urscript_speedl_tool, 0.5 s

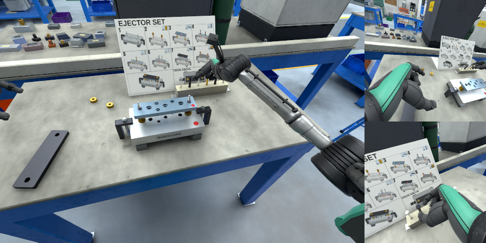R 72 359 593, -65 68 33, 45 0 89, 12, tips 15 25 124, 16 62 124, 6 44 73, -10 40 66, -21 39 59. L -381 258 290, 72 65 23, 31 -1 -95, 54, tips 15 0 124, 15 -93 126, 6 -44 74, -10 -40 66, -22 -39 60. Base. Head -15 39. Camera 478, 3 73 68, 100 -4 0

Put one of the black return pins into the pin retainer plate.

speedl(in_tool([0.000, 0.008, 0.006, -0.02, 0.04, 0.04]), a=5) # right
rq_move(217) # right
set_thumb([-0.003, -0.017, 0.004]) # right
set_index([-0.006, 0.029, 0.007]) # right
set_middle([0.000, 0.000, 0.004]) # right
set_ring([0.000, 0.000, 0.004]) # right
set_little([0.000, 0.000, 0.004]) # right
speedl(in_tool([-0.045, 0.003, -0.090, 0.04, 0.23, -0.02]), a=5) # left
rq_move(112) # left
set_thumb([0.000, 0.000, 0.000]) # left
set_index([0.000, 0.000, 0.000]) # left
set_middle([0.000, 0.000, 0.000]) # left
set_ring([0.000, 0.000, 0.000]) # left
set_little([0.000, 0.000, 0.000]) # left
set_base([0.000, 0.000, 0.000])
set_head([0.00, 0.00])
